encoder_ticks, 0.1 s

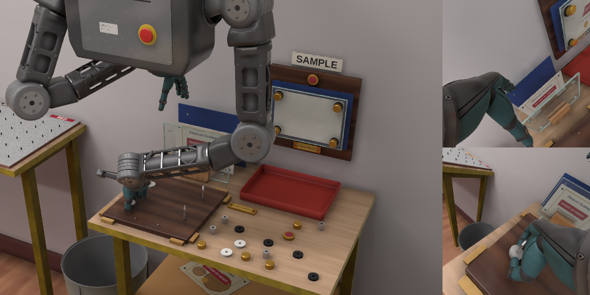R joints -3 12 -101 84 -46 -68 104, 33 97 13, -4 14 -99, 97 25 0, 13, tips 18 27 106, 17 66 107, 6 45 63, -10 43 55. L joints -32 13 -34 142 -23 -74 22, 278 82 259, 0 1 -100, -98 18 1, 96, tips 15 12 123, 21 -106 124, 4 -106 125, -13 -107 122. Torso joints 587. Base. Camera -1231 -764 1025, 80 36 -47, 42 -91 1
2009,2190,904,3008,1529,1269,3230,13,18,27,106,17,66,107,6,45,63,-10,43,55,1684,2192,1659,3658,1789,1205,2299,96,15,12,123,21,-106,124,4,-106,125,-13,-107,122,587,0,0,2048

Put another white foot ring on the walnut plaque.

2009,2190,904,3007,1528,1269,3231,12,19,27,106,17,65,107,6,45,63,-10,43,56,1684,2192,1659,3658,1789,1204,2299,96,15,12,123,21,-106,124,4,-106,125,-13,-107,122,587,0,0,2048
